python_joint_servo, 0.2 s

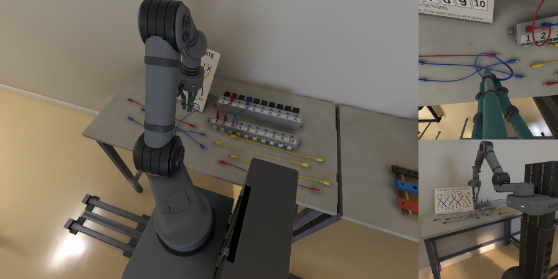R joints 46 37 28 108 0 49 -47, 256 -466 153, 15 -1 -99, -84 -53 -12, 17. Torso joints 838. Base. Camera -37 100 801, 19 -54 -82, -95 -32 0
arm.servo_j([0.799, 0.654, 0.497, 1.889, -0.002, 0.863, -0.829])
arm.gripper.move(0.017)
torso.move(0.838)
base.move(0.000, 0.000, 0.000)

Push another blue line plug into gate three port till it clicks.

arm.servo_j([0.821, 0.676, 0.505, 1.875, -0.169, 0.819, -0.768])
arm.gripper.move(0.000)
